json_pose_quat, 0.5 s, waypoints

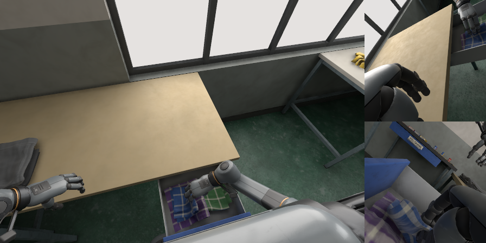R 307 -110 680, -3 34 -94, -10 93 34, 0, tips 18 41 122, 24 57 124, 6 57 124, -13 52 121. L 371 326 887, 0 1 -100, -57 82 1, 57, tips 17 -10 124, 27 -84 125, 6 -84 124, -16 -84 121. Base. Head -14 52. Camera 145 -18 1502, 59 -15 -80, -24 -97 0
{"right": {"position": [0.307, -0.110, 0.680], "rotation": [0.007, 0.052, -0.983, -0.174], "gripper": 0.000, "thumb": [0.018, 0.041, 0.122], "index": [0.024, 0.057, 0.124], "middle": [0.006, 0.057, 0.124], "ring": [-0.013, 0.052, 0.121]}, "left": {"position": [0.371, 0.326, 0.887], "rotation": [0.001, -0.298, 0.955, 0.004], "gripper": 0.057, "thumb": [0.017, -0.010, 0.124], "index": [0.027, -0.084, 0.125], "middle": [0.006, -0.084, 0.124], "ring": [-0.016, -0.084, 0.121]}, "base": [0.000, 0.000, 0.000], "head": [-0.246, 0.907]}

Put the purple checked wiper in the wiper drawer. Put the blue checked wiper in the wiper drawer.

{"right": {"position": [0.308, -0.118, 0.665], "rotation": [0.007, 0.053, -0.983, -0.174], "thumb": [0.020, 0.063, 0.111], "index": [0.023, 0.042, 0.118], "middle": [0.006, 0.050, 0.121]}, "left": {"position": [0.371, 0.327, 0.887], "index": [0.027, -0.083, 0.125], "middle": [0.006, -0.083, 0.125], "ring": [-0.015, -0.083, 0.121]}, "head": [-0.245, 0.906]}
